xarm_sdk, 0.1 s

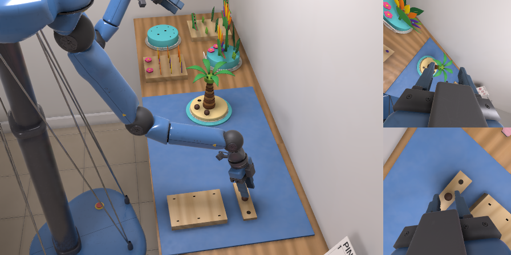R 539 -507 903, 20 -27 -94, -81 -58 0, 38. L 574 213 1268, 67 -44 -60, 10 -75 65, 60. Base. Camera -82 -1389 2193, 30 67 -68, 91 -41 0
right.set_servo_cartesian([538.7, -506.6, 902.6, -179.9, -19.7, -54.6])
right.set_gripper_position(341)
left.set_servo_cartesian([574.0, 212.7, 1267.6, 132.5, -27.5, 34.0])
left.set_gripper_position(541)
base.move(0.0, 0.0, 0.0)

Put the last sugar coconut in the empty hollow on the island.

right.set_servo_cartesian([538.9, -506.6, 898.2, -179.9, -19.7, -54.5])
left.set_servo_cartesian([574.0, 212.5, 1267.6, 132.5, -27.5, 34.0])
base.move(0.1, 0.0, 0.0)
